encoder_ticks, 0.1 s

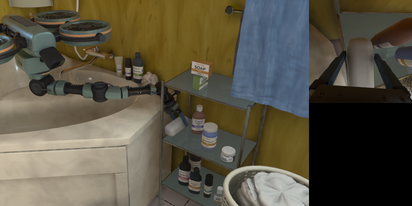R joints -35 87 -84 30 82 -62 153, 498 555 53, 22 42 -88, 97 -2 24, 75. Torso joints 154. Camera 1425 -414 884, -67 57 -47, 64 77 1
1653,3034,1094,2392,2976,1341,3790,75,154

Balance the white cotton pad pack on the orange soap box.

1647,3062,1034,2389,3033,1348,3776,74,153
